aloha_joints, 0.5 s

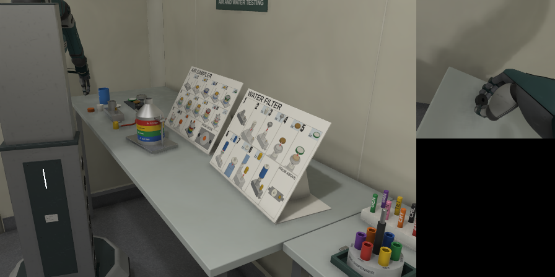R joints 10 88 56 -1 0, 744 -106 887, 0 0 -100, 99 -17 0, 22, tips 15 27 124, 24 64 125, 6 64 125. Torso joints 902. Base. Camera -1514 -300 1412, 91 -22 -36, -24 -97 0
[0.176, 1.533, 0.982, -0.016, -0.007, 0.23, 0.015, 0.027, 0.124, 0.024, 0.064, 0.125, 0.006, 0.064, 0.125, 0.902, 0.000, 0.000, 0.000]

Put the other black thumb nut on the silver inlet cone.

[0.271, 1.230, 1.406, -0.135, -0.006, 0.08, 0.017, 0.041, 0.120, 0.023, 0.058, 0.123, 0.006, 0.057, 0.123, 0.902, 0.000, 0.000, 0.000]
